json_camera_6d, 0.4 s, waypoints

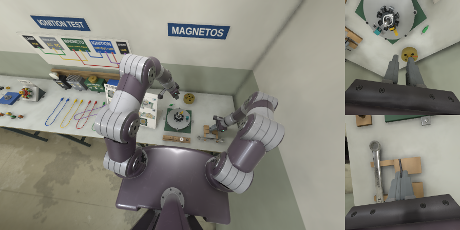R 306 109 899, -43 43 79, 5 -87 49, 3. L 24 -132 809, 29 31 91, -52 -74 42, 20. Base. Camera 1688, 0 -50 -87
{"right": {"position": [0.306, 0.109, 0.899], "rotation": [-0.902, -0.248, -0.355, 0.045, -0.869, 0.492], "gripper": 0.003}, "left": {"position": [0.024, -0.132, 0.809], "rotation": [-0.801, 0.595, 0.056, -0.523, -0.743, 0.418], "gripper": 0.020}, "base": [0.000, 0.000, 0.000]}

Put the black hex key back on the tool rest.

{"right": {"position": [0.306, 0.112, 0.902], "rotation": [-0.883, -0.320, -0.343, 0.116, -0.857, 0.502], "gripper": 0.000}, "left": {"position": [0.024, -0.132, 0.809], "rotation": [-0.801, 0.596, 0.057, -0.523, -0.743, 0.419], "gripper": 0.020}, "base": [0.000, 0.000, 0.000]}
